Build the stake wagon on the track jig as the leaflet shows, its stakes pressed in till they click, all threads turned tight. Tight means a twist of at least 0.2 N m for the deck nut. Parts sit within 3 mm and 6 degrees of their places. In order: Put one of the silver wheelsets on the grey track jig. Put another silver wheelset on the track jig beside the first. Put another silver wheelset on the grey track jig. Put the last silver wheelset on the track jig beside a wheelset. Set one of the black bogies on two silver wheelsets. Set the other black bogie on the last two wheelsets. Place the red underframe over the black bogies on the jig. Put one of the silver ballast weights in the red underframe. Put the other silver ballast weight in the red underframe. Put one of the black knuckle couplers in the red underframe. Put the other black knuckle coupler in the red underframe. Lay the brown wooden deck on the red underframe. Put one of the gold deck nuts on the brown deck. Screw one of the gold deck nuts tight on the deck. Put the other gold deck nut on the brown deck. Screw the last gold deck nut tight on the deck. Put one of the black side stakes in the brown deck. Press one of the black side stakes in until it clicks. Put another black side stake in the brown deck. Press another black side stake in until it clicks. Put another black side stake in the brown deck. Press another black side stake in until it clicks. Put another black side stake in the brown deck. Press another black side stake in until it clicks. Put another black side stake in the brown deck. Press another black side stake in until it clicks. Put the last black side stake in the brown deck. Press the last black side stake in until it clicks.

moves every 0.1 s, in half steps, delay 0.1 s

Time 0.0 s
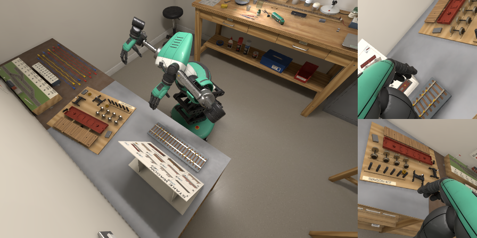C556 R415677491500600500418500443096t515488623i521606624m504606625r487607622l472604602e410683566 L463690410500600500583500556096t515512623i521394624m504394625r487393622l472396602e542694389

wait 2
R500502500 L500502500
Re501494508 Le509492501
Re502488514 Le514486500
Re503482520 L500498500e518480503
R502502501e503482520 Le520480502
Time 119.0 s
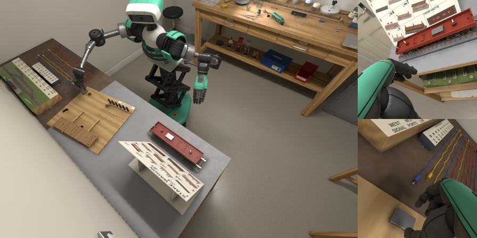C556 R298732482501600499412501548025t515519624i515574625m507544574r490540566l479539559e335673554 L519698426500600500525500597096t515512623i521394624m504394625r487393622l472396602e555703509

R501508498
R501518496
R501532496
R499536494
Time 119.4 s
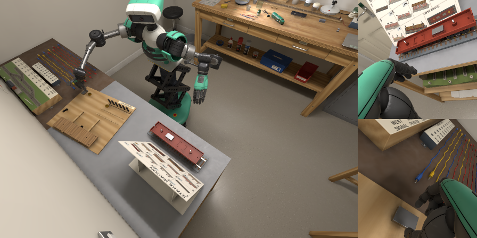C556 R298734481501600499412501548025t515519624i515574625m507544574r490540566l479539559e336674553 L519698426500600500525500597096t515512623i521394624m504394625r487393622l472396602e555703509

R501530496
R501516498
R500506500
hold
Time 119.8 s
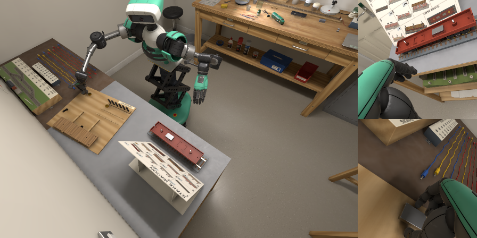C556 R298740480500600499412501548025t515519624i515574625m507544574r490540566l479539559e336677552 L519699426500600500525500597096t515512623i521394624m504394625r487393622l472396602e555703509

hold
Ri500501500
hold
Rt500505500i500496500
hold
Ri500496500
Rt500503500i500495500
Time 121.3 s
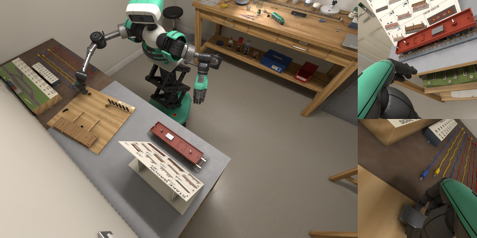C556 R298740480500600499412501548016t515524624i515567625m507544574r490540566l479539559e336677552 L519698426500600500525500597096t515512623i521394624m504394625r487393622l472396602e555703509

R503494500m500500497r500500497
R503478500i504479493m500500497r500500497l501501498
R509450491498494499500m500500497l500500498
R519424479497484498500t502519495m500500497r500500497l500500498
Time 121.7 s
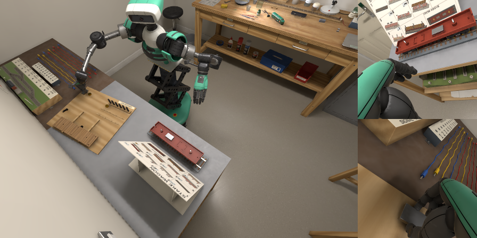C556 R298739480500600499412501548013t515527624i515566625m507544570r490540562l479540556e336677552 L519699426500600500525500597096t515512623i521394624m504394625r487393622l472396602e555703509

R540414460495470497500m500500497r500500497l500500498e499458504
R564420440493454495500e502462501
R574440430495446494500m500500497r500501498l500501498e506470492
R570466435495450494500e506484487
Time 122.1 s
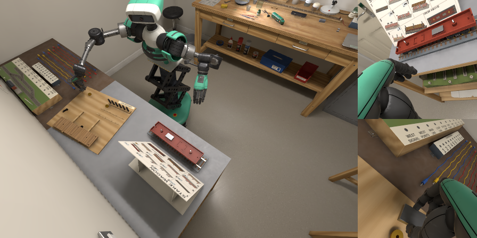C556 R306723473503600496405504530013t515526624i516565625m507544566r490540559l479540553e336670553 L519698426500600500525500597096t515512623i521394624m504394625r487393622l472396602e555703509

R552484451496462495500
R532492469496476495500t503520494i502480493m500501498r499501499l500501499
R515496486497488498500
R505498496498496499500
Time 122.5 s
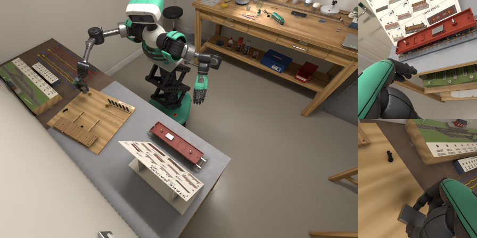C556 R317719462508600495400508502014t515526624i516565625m507544564r490541557l478541552e337668551 L519699426500600500525500597096t515512623i521394624m504394625r487393622l472396602e555703509

Rr500502499
hold
hold
B500501502
B502505509
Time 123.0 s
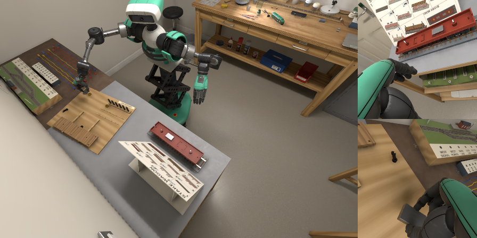C556 R317719462508600495400508500014t516526624i515565625m507545562r490543556l478542551e337668551 L519698426500600500525500597096t515512623i521394624m504394625r487393622l472396602e555703509

B503510520
B505516532
B506522543
B509528553
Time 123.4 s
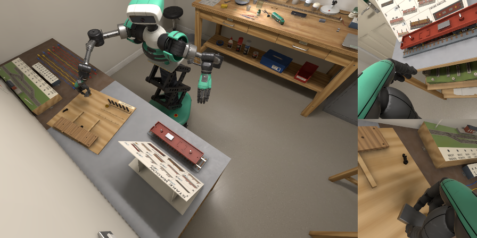C556 R324719453509599495400509496014t516526624i515565625m507545562r490543556l478542551e340668542 L527698427500600499520500598096t515512623i521394624m504394625r487393622l472396602e559703511

B509532562
B510536570
B510539577
B511542582
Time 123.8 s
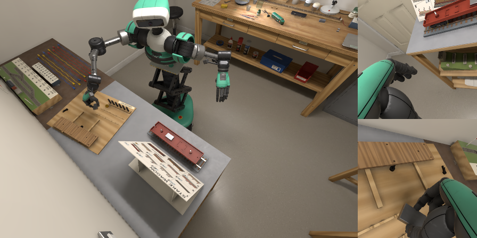C556 R351719422510599496403509479014t516526624i515565625m507545562r490543556l478542551e352668513 L555698430500600500504500600096t515512623i521394624m504394625r487393622l472396602e573703518

B511543585
B512545587
R502498501 B512545587
B511544585
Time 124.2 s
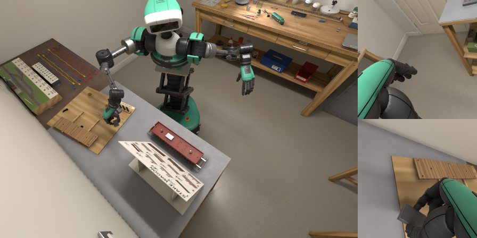C556 R396719388510600499410508457014t516526624i515565625m507545562r490543556l478542551e376668477 L593699443500600500481500598096t515512623i521394624m504394625r487393622l472396602e590703533

B511542582
B511540578
B510537571
B509532563
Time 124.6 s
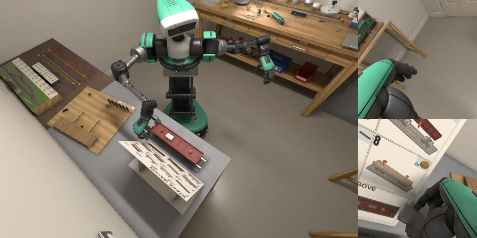C556 R448719365510600501422508438014t516526624i515565625m507545562r490543556l478542551e407668447 L627699464500600500459500591096t515512623i521394624m504394625r487393622l472396602e604703551

B508528555
B507523546
B505518534
B504511523
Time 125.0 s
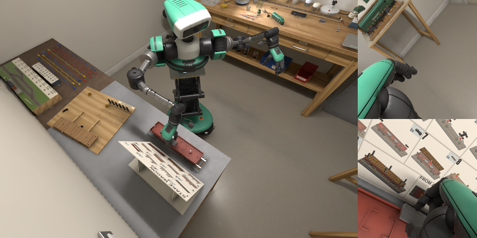C556 R482719357509600503432508427014t516526624i515565625m507545562r490543556l478542551e433668431 L646699481500600500446500584096t515512623i521394624m504394625r487393622l472396602e610703565

B502506511
hold
hold
hold
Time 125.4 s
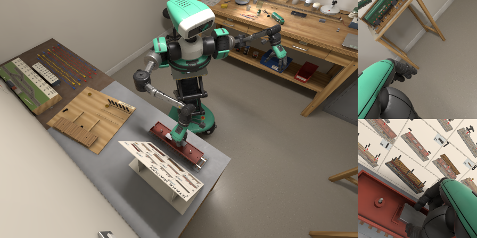C556 R496719356509600503436508424014t516526624i515565625m507545562r490543556l478542551e440668428 L652699488500600500442500581096t515512623i521394624m504394625r487393622l472396602e612703568

hold
hold
R500504500
R500510500498498499500
